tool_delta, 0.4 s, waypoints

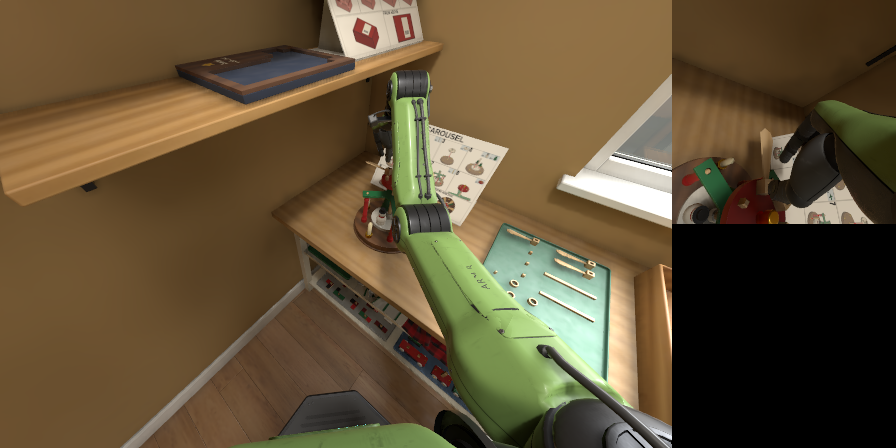R 146 351 606, 22 98 -1, -29 8 95, 13, tips 15 27 124, 15 67 126, 6 44 74, -10 40 65. Base. Camera 642, 0 73 68, 100 0 0

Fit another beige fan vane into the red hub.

R380413562511490527499t500500500i500500500m500500500r500500500 B500500500
